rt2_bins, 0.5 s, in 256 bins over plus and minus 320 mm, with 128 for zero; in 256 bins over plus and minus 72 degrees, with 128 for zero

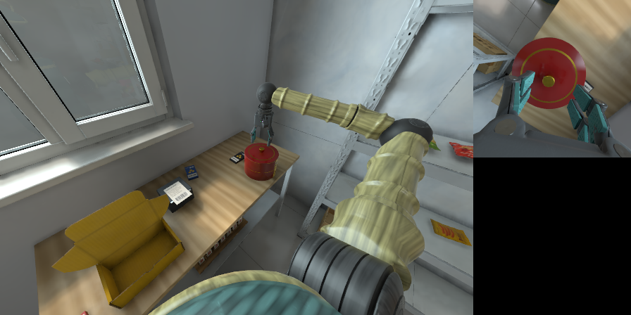R 582 -581 202, 0 0 -100, 85 52 0, 72. Base. Camera 118 -56 638, 62 -48 -62, -62 -79 0

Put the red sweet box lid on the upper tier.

0 141 135 146 128 128 128 4 128 128 128
